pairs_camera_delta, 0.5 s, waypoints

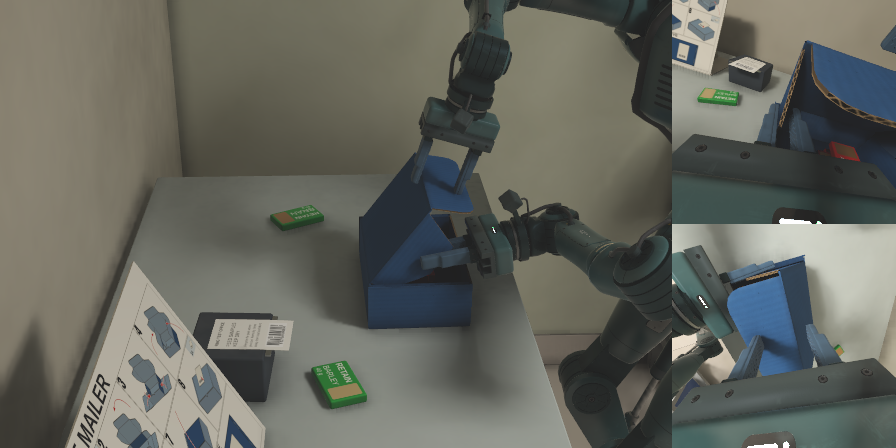R 159 -69 1527, -28 84 46, -96 -24 -14, 60. L 140 51 1508, -98 20 -2, -11 -49 86, 17. Base. Camera 850, -1 -89 -45

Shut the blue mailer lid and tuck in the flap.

R: position x=+0 y=+0 z=+0 rotation rx=-0.1 ry=+0.0 rz=+0.0 | L: position x=+44 y=-4 z=-22 rotation rx=-6.6 ry=+22.6 rz=-2.4 grip=+34 | base forward=+0 left=+0 turn_left=+0.0
